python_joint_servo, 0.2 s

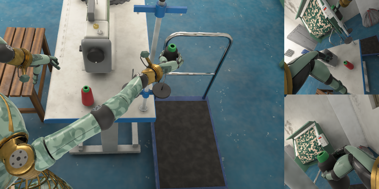R joints 102 19 45 44 20 18 14, 700 -199 1177, 81 54 -24, 56 -83 0, 39, tips 13 12 104, 17 62 105, 3 64 106. L joints 145 31 68 139 91 70 -76, 321 74 1142, 0 0 -100, -100 0 0, 81, tips 13 10 103, 18 -89 104, 3 -89 105. Torso joints 789. Camera 61 -534 1941, 46 32 -83, 66 -74 8
right.servo_j([1.785, 0.334, 0.791, 0.760, 0.354, 0.321, 0.253])
right.gripper.move(0.039)
right.move_thumb(0.013, 0.012, 0.104)
right.move_index(0.017, 0.062, 0.105)
right.move_middle(0.003, 0.064, 0.106)
left.servo_j([2.533, 0.544, 1.185, 2.419, 1.589, 1.229, -1.322])
left.gripper.move(0.081)
left.move_thumb(0.013, 0.010, 0.103)
left.move_index(0.018, -0.089, 0.104)
left.move_middle(0.003, -0.089, 0.105)
torso.move(0.789)

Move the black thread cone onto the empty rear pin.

right.servo_j([1.744, 0.341, 0.828, 0.751, 0.282, 0.327, 0.284])
right.gripper.move(0.024)
right.move_thumb(0.014, 0.035, 0.100)
right.move_index(0.017, 0.048, 0.102)
right.move_middle(0.004, 0.055, 0.103)
left.servo_j([2.534, 0.544, 1.186, 2.420, 1.589, 1.229, -1.321])
